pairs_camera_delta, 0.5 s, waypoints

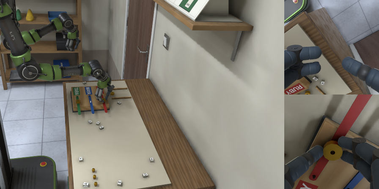R -231 26 1647, -10 86 50, -65 33 -69, 21, tips 0 -20 145, 12 18 146, -12 19 146. L -473 -309 1892, -7 86 50, 38 -44 81, 26, tips 0 22 129, 12 -21 131, -12 -21 131. Base. Camera 957, 10 -86 -51

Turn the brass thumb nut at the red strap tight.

R: position x=-1 y=-1 z=+1 rotation rx=+6.2 ry=-54.2 rz=-32.1 grip=+9 thumb thumb_x=+0 thumb_y=-4 thumb_z=+0 index index_x=+0 index_y=+5 index_z=+0 middle middle_x=+0 middle_y=+3 middle_z=+0 | L: position x=+0 y=+0 z=-1 rotation rx=+0.3 ry=+0.1 rz=+0.1 grip=+1 thumb thumb_x=+0 thumb_y=+1 thumb_z=+0 index index_x=+0 index_y=+0 index_z=+0 middle middle_x=+0 middle_y=+0 middle_z=+0 | base forward=+0 left=+0 turn_left=+0.0
